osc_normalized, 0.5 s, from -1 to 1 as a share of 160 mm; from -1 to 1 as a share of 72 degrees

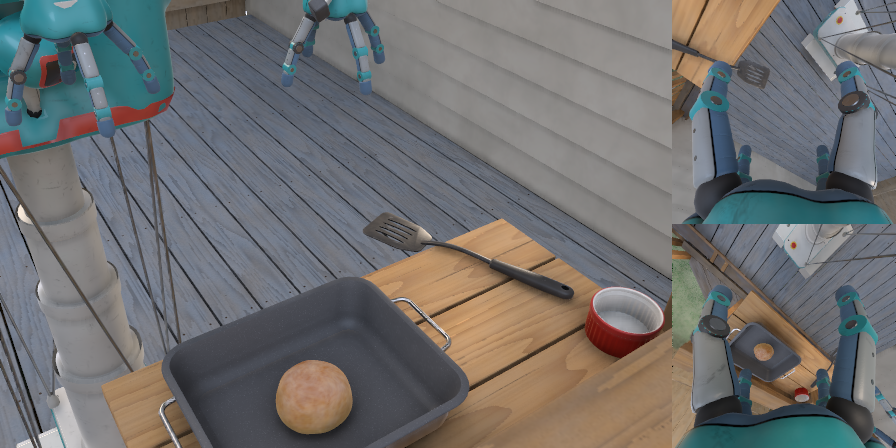R 354 26 1211, 0 0 -100, 0 100 0, 126, tips 0 -73 123, 72 0 123, 0 72 123, -72 0 123. L 326 357 1165, 0 0 -100, 0 -100 0, 126, tips 0 73 123, 73 0 123, 0 -73 123, -73 0 123. Camera 1043 -99 1520, -68 44 -59, 54 84 1

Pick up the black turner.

[0.000, 0.006, -0.318, 0.000, 0.000, 0.000, -1.00, 0.000, 0.000, 0.000, 0.000, 0.000, 0.000, 0.000, 0.000, 0.000, 0.000, 0.000, 0.000, -0.002, -0.001, -0.318, 0.000, 0.000, 0.000, -1.00, 0.000, 0.000, 0.000, 0.000, 0.000, 0.000, 0.000, 0.000, 0.000, 0.000, 0.000, 0.000]
